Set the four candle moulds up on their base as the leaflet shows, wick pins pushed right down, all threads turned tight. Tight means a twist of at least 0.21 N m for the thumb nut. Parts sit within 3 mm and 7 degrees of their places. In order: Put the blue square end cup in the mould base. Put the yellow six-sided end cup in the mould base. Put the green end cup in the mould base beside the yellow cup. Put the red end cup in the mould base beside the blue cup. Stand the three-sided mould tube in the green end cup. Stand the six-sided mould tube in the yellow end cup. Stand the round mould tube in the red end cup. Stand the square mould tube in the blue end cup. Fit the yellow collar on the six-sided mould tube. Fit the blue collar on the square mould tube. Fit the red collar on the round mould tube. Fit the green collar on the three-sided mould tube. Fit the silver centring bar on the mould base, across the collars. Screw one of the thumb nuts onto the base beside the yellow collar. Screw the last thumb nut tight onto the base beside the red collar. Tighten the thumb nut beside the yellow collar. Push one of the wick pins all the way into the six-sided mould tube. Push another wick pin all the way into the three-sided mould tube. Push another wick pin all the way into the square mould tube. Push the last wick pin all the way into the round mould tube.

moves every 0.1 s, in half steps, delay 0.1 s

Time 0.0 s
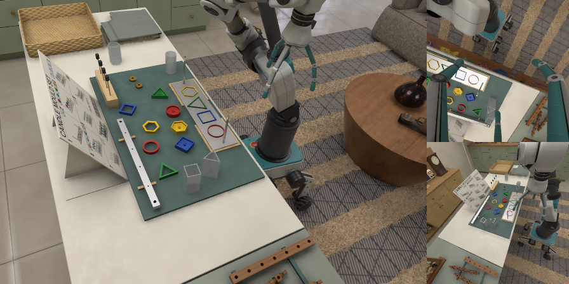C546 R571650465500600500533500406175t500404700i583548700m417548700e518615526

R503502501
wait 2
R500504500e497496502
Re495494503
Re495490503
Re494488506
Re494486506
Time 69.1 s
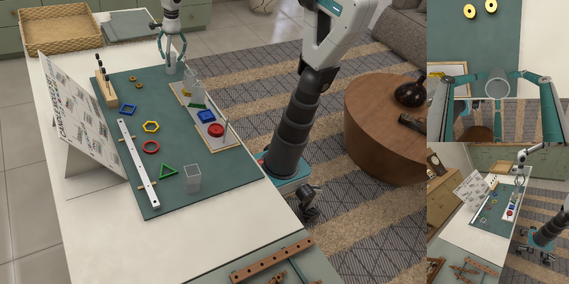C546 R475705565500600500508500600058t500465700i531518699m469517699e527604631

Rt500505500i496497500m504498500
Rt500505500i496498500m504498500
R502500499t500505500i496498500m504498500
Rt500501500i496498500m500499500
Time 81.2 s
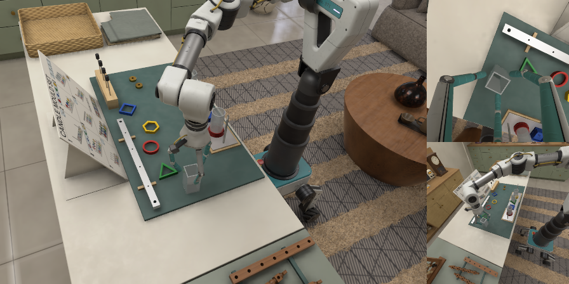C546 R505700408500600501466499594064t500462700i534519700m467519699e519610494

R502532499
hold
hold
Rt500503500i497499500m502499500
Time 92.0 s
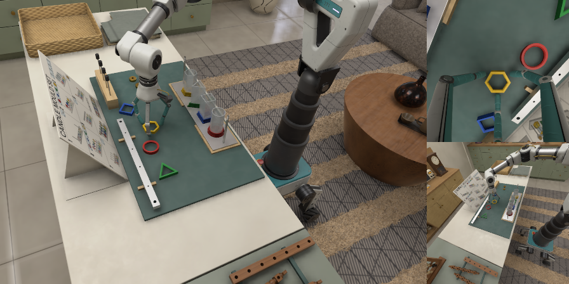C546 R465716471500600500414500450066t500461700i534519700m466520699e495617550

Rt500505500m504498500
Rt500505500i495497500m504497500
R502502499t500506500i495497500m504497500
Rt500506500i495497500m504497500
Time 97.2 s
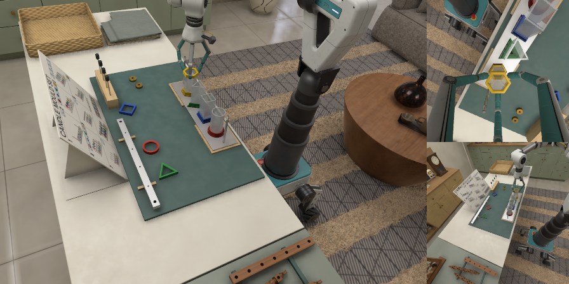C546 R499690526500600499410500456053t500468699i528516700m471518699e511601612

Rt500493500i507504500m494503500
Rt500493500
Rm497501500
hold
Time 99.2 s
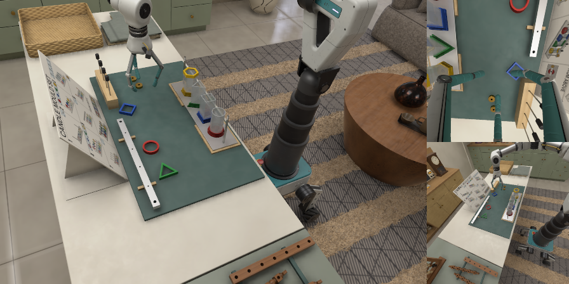C546 R452692501501600500400501502072t500458699i537521700m463521699e496603576

R438590464499524503500
R461586478499518503500
R481568489499512503500
R495542496
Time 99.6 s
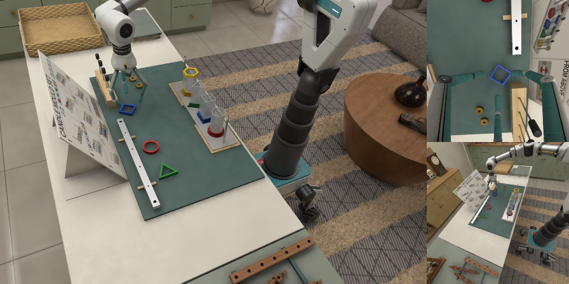C546 R440706494501600500401501516072t500458699i537521700m463521699e494612562

hold
hold
hold
hold
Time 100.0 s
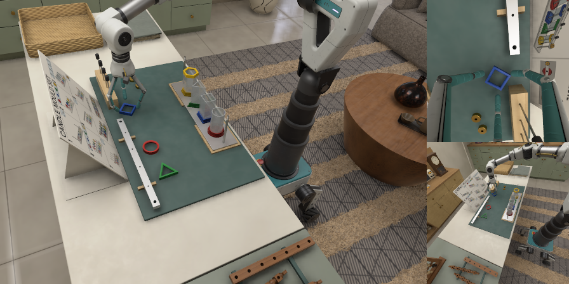C546 R439711494500600500402500518072t500458699i537521700m463521699e495615560

R502512499
R503524498
R503530498
R503528498
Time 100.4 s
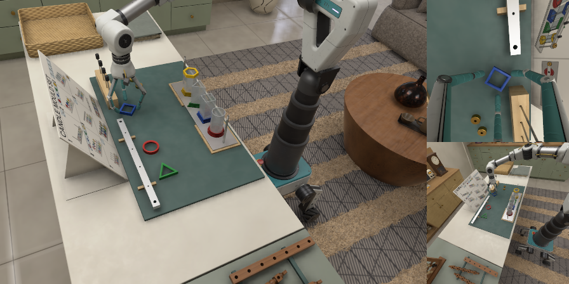C546 R439713494500600500402500518072t500458699i537521700m463521699e495616560

hold
R503510501
R503504501
Rt500502500i498499500m502499500
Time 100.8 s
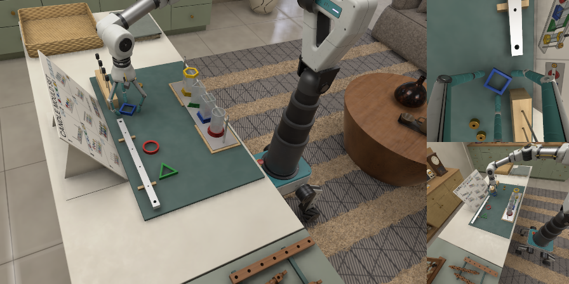C546 R439716494500600500402500518072t500458699i537521700m463521699e495618559

Rt500505500i496498500m504498500
hold
Rt500505500i496497500m504498500
Rt500504500i496497500m504498500
Rt500504500i496497500m504498500
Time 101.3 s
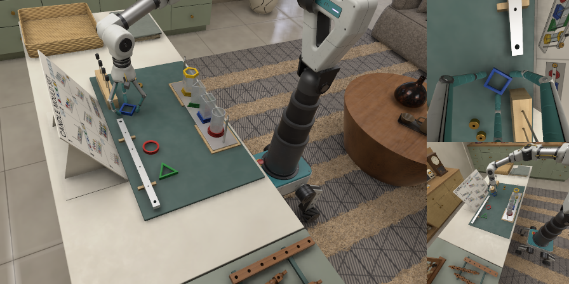C546 R439716494500600500402500518062t500463699i533519700m467519699e495618559

Rt500504500i495498500m504498500
Rt500504500i500501500m499500500
Rt500504500
Ri494497498m506497499
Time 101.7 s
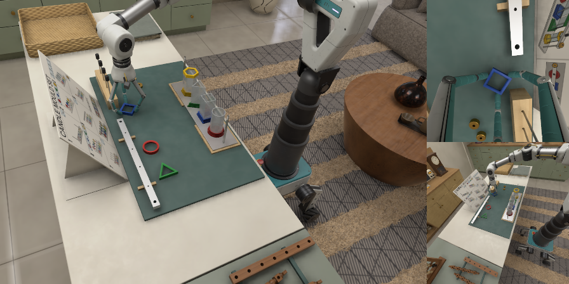C546 R439716494500600500402500518056t500468699i531517700m469518699e495618559

Rt500508498i485492496m514492497
Rt500514496i478487494m521488495
Rt500515496i478489495m522489495
Rm522489494
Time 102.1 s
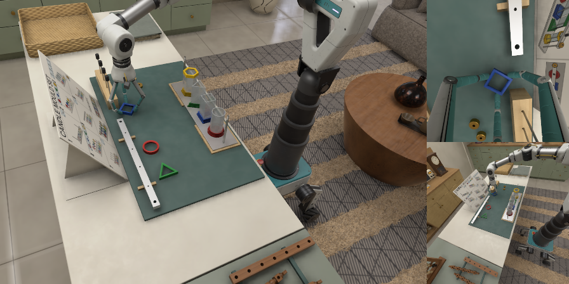C546 R439716494500600500402500518051t500472698i529516699m470516699e495618559

Rt500512497
Ri478489494
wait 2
R509478499500496500500
R516452499500492500500
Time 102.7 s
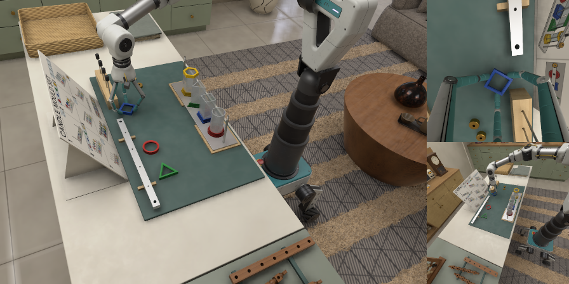C546 R439716494500600500402500518050t500472698i529515699m470516699e495618559

R539426498500486500500
R565414497500480500500
R592414494500476500500
R611420494500474500500
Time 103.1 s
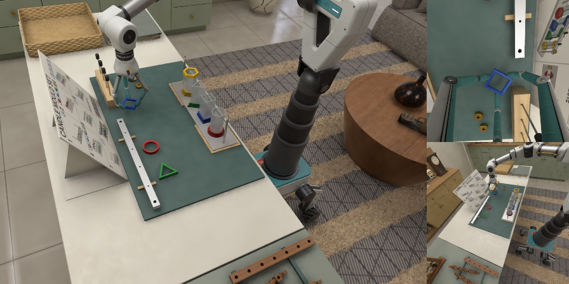C546 R444707493500600500401500512050t500472698i529515699m470516699e495612564

R625432494500474500500e505444552
R633440494502472499500e508450548
R637448493502472499500i478490494m522490494
R640456494501472497500
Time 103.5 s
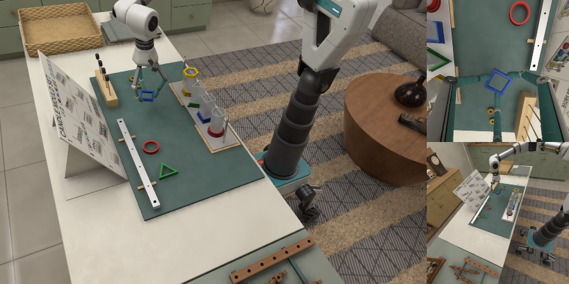C546 R462695492499600500400499497050t500472698i529515699m470516699e495603573

R640460494501474497500
R641466496501474497500
R643470494502472499500
R644476493502470499500e502476503
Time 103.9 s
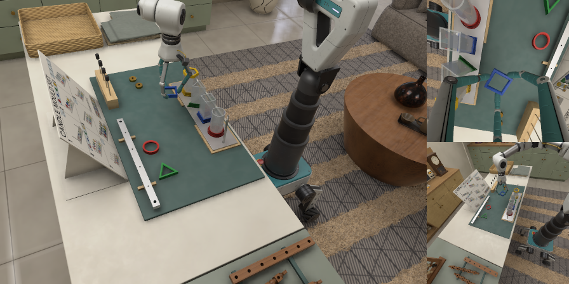C546 R484688491500600500402500483050t500472698i529516699m470516699e496599577

R641480493500470500500
R634486493499470498500
R612500495501472497500
R583512495501476497500
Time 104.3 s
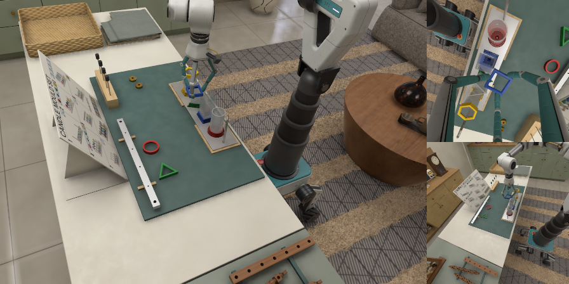C546 R506685490499600500406499467050t500472698i529516699m470516699e496596576

R551514497502484499500
R528510498i478491494m523491494
hold
hold
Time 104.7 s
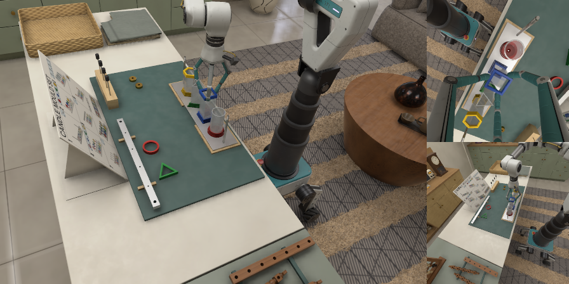C546 R516686489500600500410500457050t500473698i529516699m470516699e496596573

hold
hold
R502504499
R503508498498500501500
R503512498
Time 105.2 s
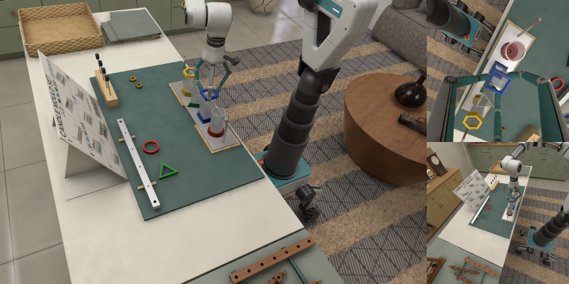C546 R517686489500600500410500456050t500473698i529516699m470517699e496596573

R503514498
R502516499
R502516499
R502514499
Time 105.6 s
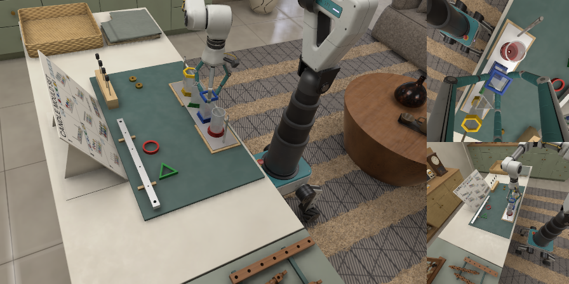C546 R517688489500600499410500456050t500473698i529516699m470517699e496597573

R502514499t500511498i477491494
R503512498
R504510499
hold
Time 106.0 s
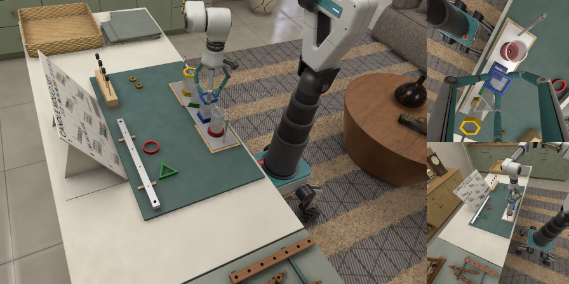C546 R517690489500600499410499456050t500473698i529516699m470517699e496598573

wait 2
Rt500506499i486495497m514494497
Rt500501500i498499500m502499500
Rt500499500i501500500m499500500
Rt500499500i501500500m499501500
Rt500498500i501501500m499501500
R502502499t500497500i502501500m498501500
Rt500490500i506504500m494504500
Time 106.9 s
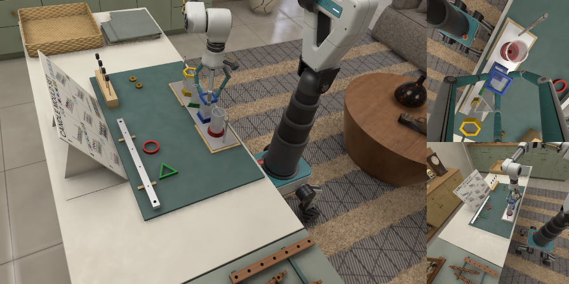C546 R517691489500600499410499456054t500471699i531517699m468518699e496599573

Rt500488501i507505500m493504500
Ri504503500m496503500
Rm500501500
R502492499
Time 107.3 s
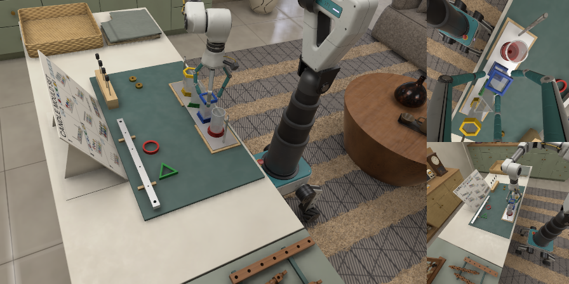C546 R517691489500600499410499456072t500459699i537521699m462522699e496599573

R501474497t500499500
R491456489e503470505
R466452467
R441458443t500501500i499499500m501499500
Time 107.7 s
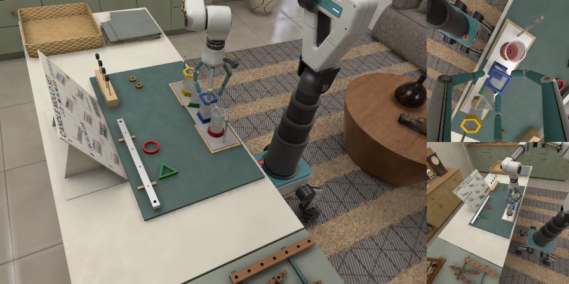C546 R516688489500600499410500456073t500458700i537521699m463522699e496597573

R422476425t500506499i493496499m507496499
R410492415t500501500i499500500m500499500
R407508413t500500501i500500501m500500501
R406518411t500498501i502501501m498501501e498512425
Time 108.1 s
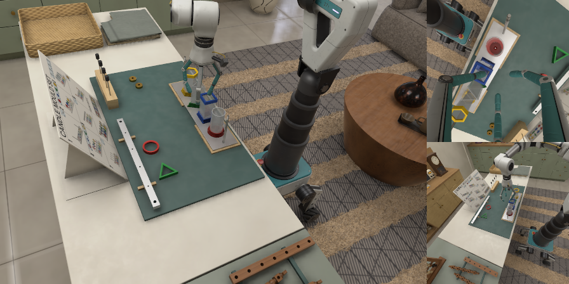C546 R505682479500600500410500456064t500461699i533519699m467519699e495595566

R406528411
R407534413
R409546416
R410554418
